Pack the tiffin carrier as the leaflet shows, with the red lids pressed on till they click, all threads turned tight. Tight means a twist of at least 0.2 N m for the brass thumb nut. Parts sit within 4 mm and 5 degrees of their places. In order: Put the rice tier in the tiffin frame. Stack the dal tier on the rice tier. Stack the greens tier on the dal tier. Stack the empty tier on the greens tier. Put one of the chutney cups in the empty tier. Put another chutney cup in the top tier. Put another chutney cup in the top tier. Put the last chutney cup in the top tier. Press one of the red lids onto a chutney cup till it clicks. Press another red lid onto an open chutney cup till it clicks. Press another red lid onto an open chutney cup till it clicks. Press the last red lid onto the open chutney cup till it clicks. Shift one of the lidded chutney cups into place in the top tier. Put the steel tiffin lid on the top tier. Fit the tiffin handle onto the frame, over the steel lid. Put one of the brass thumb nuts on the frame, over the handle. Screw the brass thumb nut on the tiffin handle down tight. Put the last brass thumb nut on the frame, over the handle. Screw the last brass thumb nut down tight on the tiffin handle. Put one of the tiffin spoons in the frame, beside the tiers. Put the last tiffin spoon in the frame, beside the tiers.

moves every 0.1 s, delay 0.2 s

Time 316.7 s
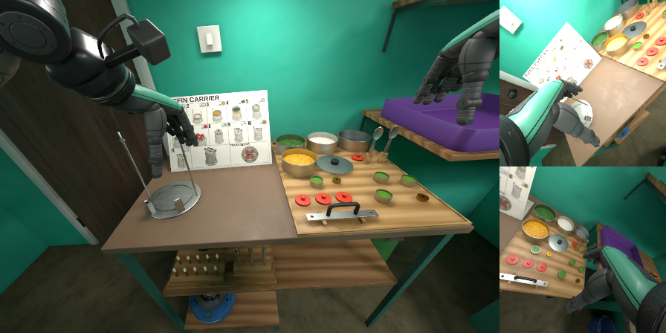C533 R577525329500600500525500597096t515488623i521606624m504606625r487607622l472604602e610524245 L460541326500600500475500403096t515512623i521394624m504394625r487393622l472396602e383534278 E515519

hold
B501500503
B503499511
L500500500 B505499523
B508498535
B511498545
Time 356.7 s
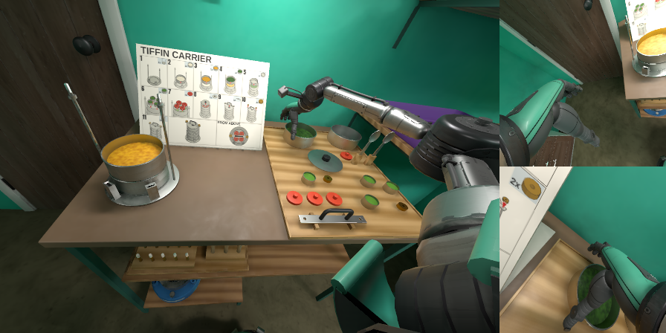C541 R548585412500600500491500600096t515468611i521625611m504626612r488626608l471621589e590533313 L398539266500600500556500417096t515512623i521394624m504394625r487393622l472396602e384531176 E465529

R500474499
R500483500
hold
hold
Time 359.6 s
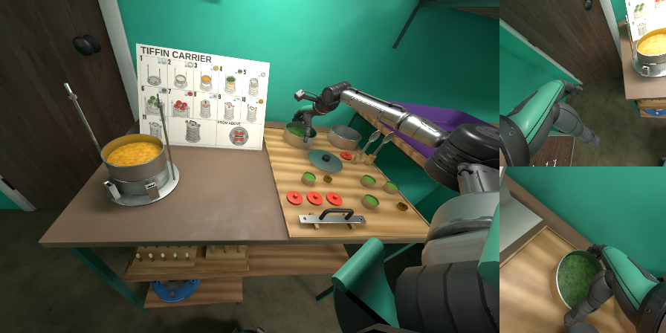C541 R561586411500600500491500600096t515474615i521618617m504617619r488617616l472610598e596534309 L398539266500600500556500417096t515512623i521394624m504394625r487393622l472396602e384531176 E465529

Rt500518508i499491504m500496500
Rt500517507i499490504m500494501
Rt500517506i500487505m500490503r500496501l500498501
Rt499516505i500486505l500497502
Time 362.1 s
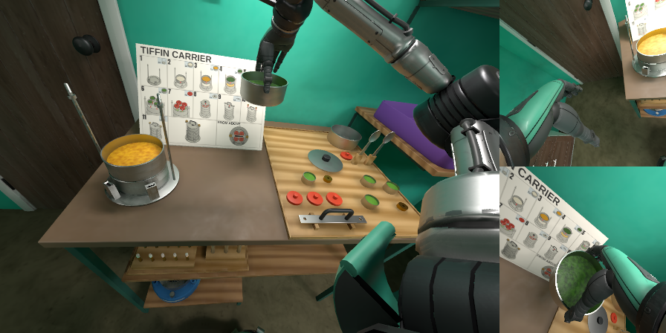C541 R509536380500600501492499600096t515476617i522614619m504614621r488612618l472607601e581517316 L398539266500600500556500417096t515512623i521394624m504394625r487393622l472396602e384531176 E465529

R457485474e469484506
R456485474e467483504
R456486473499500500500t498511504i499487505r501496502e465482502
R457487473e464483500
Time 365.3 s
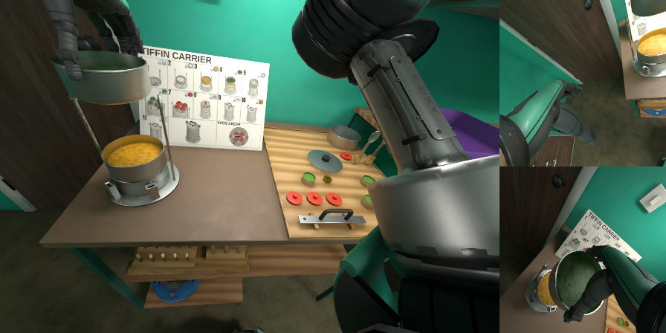C541 R437531338500600500492500600096t516476617i522614619m504614622r488611619l472607601e524501314 L398539267500600500556500417096t515512623i521394624m504394625r487393622l472396602e384531176 E465529

R501541499e504511507
R501539499
R500533499
R500526499
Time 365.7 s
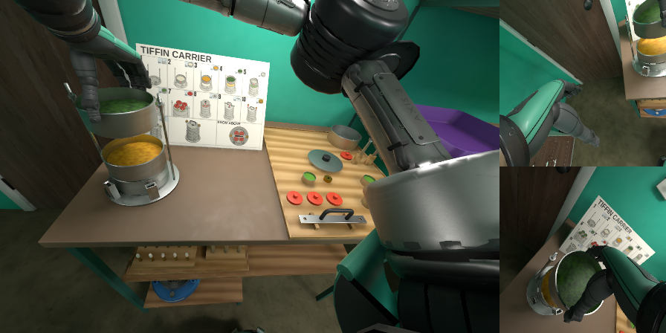C541 R438547338500600500493500600096t516476617i522614619m504614622r488611619l472607601e525505317 L398539266500600500556500417096t515512623i521394624m504394625r487393622l472396602e384531176 E465529

R501518499
R501510500
R501506499
R500503499
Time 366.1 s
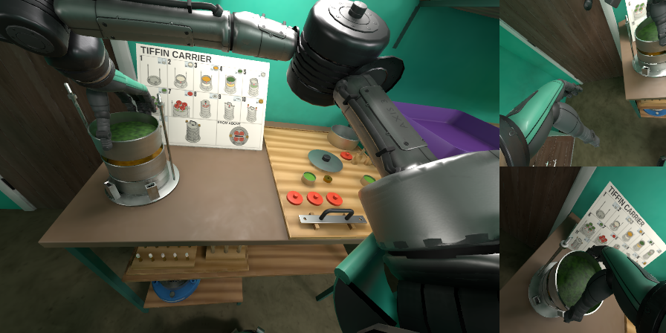C541 R438560338500600500493500600096t516476617i522614619m504614622r488611619l472607601e526510319 L398539266500600500556500417096t515512623i521394624m504394625r487393622l472396602e384531176 E465529

R500502500
R500501499
R501500499
R501500499t497513504r502493502
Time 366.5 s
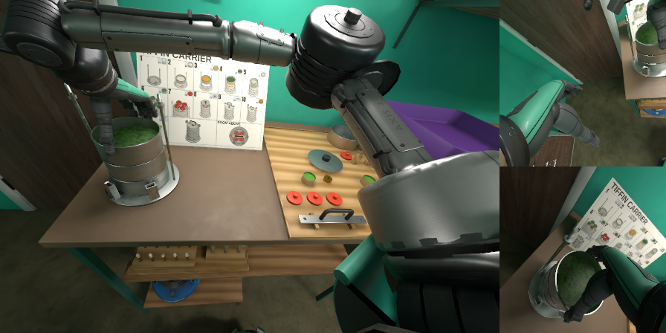C541 R438562338500600500493500600096t516476617i522614619m504614622r488611619l472607601e525511319 L398539266500600500556500417096t515512623i521394624m504394625r487393622l472396602e384531176 E465529

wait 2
R500500499t497507502i499494502m500495501r501496501
Rt500499500i500499500m500499500r500500501
Rt500499499i500501499m500501499r500501499l500501499
Rt499498498i500501499m500501499r500501499l500502499
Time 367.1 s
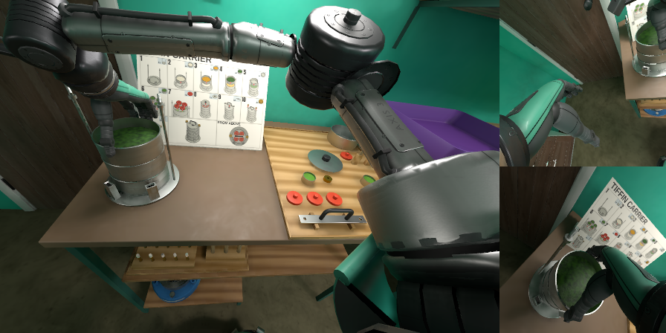C541 R438562338500600501493499600096t516476617i522615619m504614622r488611619l472607601e525511319 L398539266500600500556500417096t515512623i521394624m504394625r487393622l472396602e384531176 E465529

Rt500498498i500502499m500502499r500502498l500503498
Rt497497498i500502498m500502498r500503498l500503498
Rt498493495i499508494m500509493r500510493l500509492
Rt499494494m500509492
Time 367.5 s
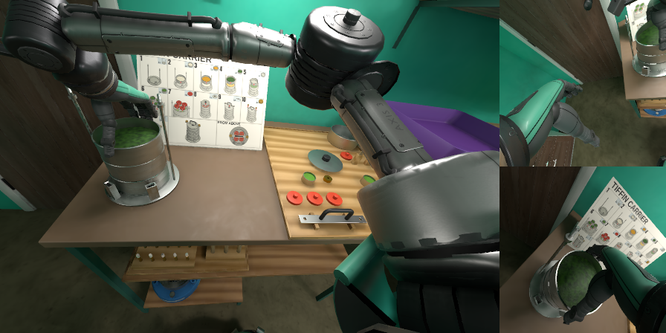C541 R438562338500600500493500600096t516473615i522617617m504617620r488614618l472609599e525511319 L398539266500600500556500417096t515512623i521394624m504394625r487393622l472396602e384531176 E465529

Rt501497497m500507494r500509493
Rr500505496
R500494500l499504496
R500482500l499504496
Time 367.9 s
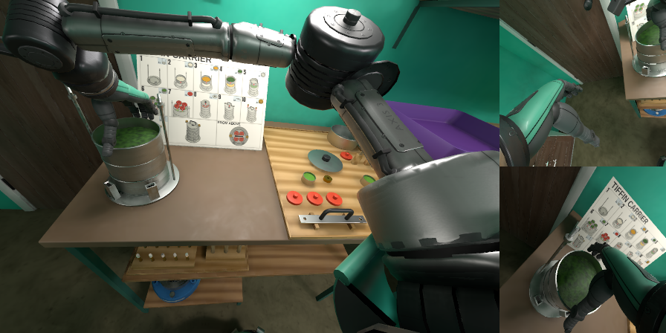C541 R438562338500600500493500600096t515467610i521624612m504625613r488623611l472615594e525511319 L398539266500600500556500417096t515512623i521394624m504394625r487393622l472396602e384531176 E465529

R504470502l499504496e505487496
R511462504l499504496e511483496
R522463509500501500500l499504496e520486499
R536472516e532490503
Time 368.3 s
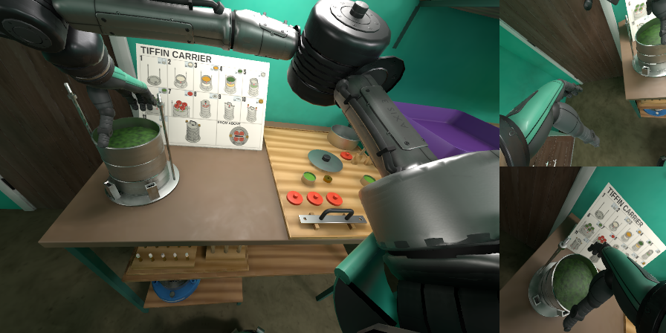C541 R438555338500600500493500600096t516468611i521625612m504626612r488626609l472617592e526508318 L398539266500600500556500417096t515512623i521394624m504394625r487393622l472396602e384531176 E465529

R545484521500501500500
R548489522500501500500
R549495521
R549498521500501499500
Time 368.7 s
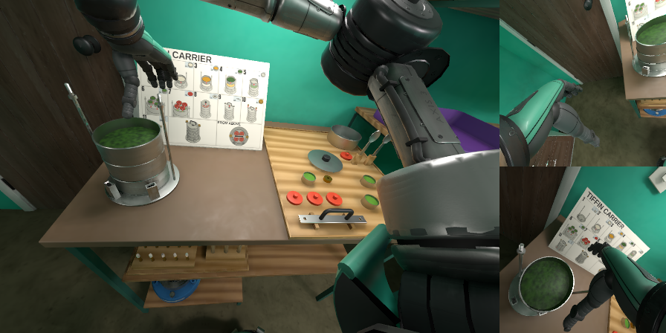C541 R452543344499600500494500600096t515468611i521625612m504626612r488626609l471621588e539504320 L398539266500600500556500417096t515512623i521394624m504394625r487393622l472396602e384531176 E465529

R549500522500502499500e545508498
R549501522e543510496
R549503522500501500500e543513494
R549504522500501500500
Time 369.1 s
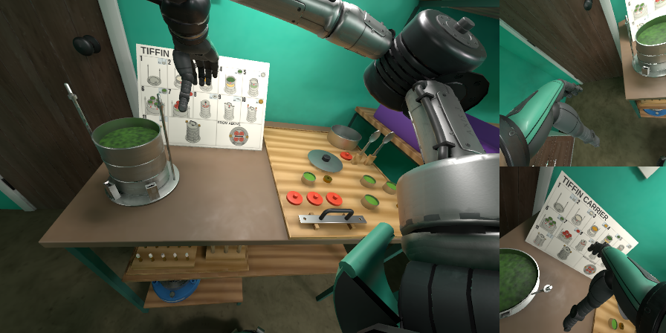C541 R476542355500600500496500600096t515468611i521625612m504626612r488626609l471621588e564509320 L398539266500600500556500417096t515512623i521394624m504394625r487393622l472396602e384531176 E465529

R549505521500502500500
R549505521
R548506522500501499500
R548507522500501499500
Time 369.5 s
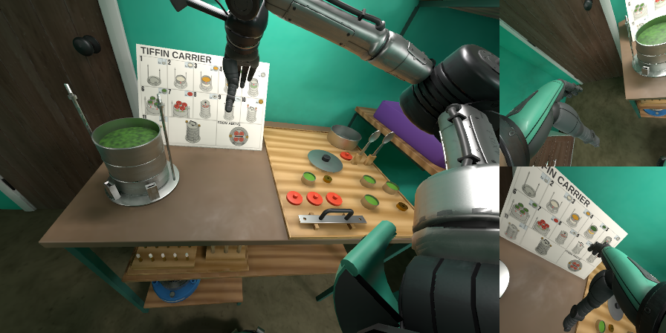C541 R494544363499600500498500600096t515468611i521625612m504626612r488626609l471621588e577515318 L398539266500600500556500417096t515512623i521394624m504394625r487393622l472396602e384531176 E465529

R548507522
R548508521500502500500
R549508522
R548509522
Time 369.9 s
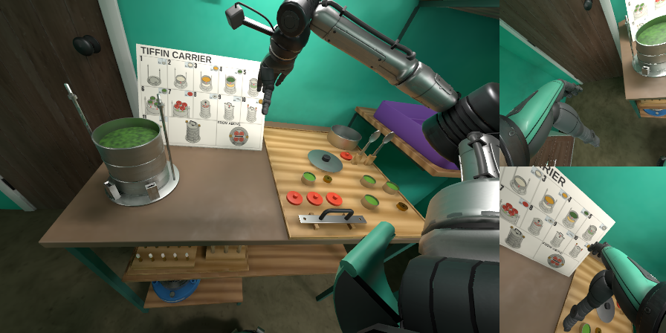C541 R518547374500600500500500600096t515468611i521625612m504626612r488626609l471621588e592525310 L398539266500600500556500417096t515512623i521394624m504394625r487393622l472396602e384531176 E465529

R548509521500501500500
R548510521500502500500
R548510522501502500500
R548510522
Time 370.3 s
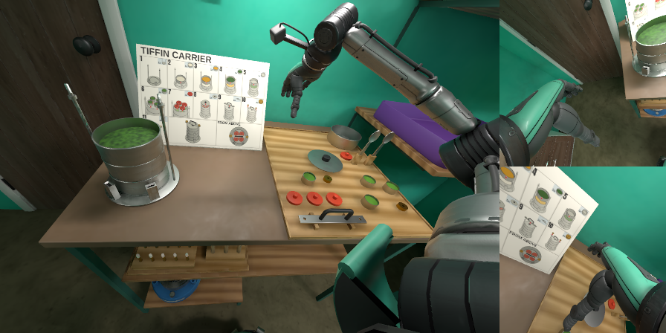C541 R536551382500600499501501600096t515468611i521625612m504626612r488626609l471621588e599530306 L398539266500600500556500417096t515512623i521394624m504394625r487393622l472396602e384531176 E465529

R548510521
R548511521500502500500
R548512521
R548512522501502499500
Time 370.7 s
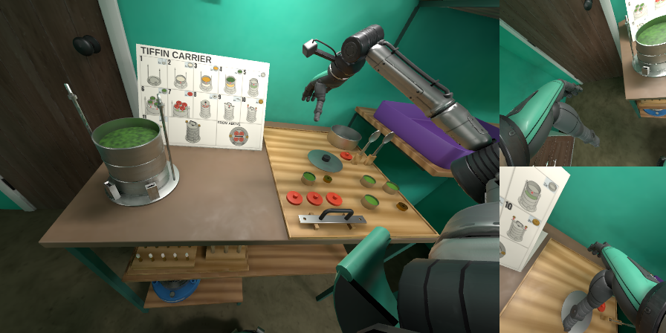C541 R557555392499600500503500600096t515468611i521625612m504626612r488626609l471621588e603534301 L398539266500600500556500417096t515512623i521394624m504394625r487393622l472396602e384531176 E465529

R547512522
R547512521501501500500
R547513521501502500500
R547514521
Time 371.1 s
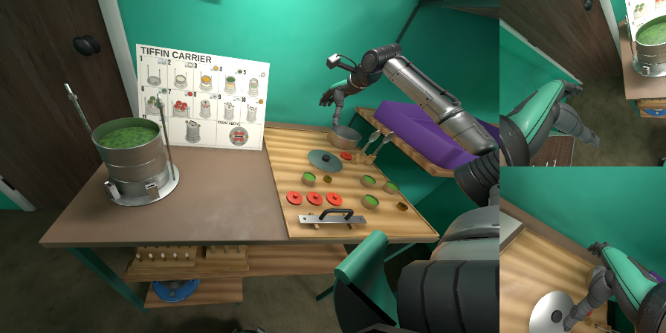C541 R581562402500600500505501600096t515468611i521625612m504626612r488626609l471621588e604535300 L398539266500600500556500417096t515512623i521394624m504394625r487393622l472396602e384531176 E465529

R546516521
R544517520500501500500e486492516
R536517517e484492517
R525516512501501499500e486494513 Le499499499
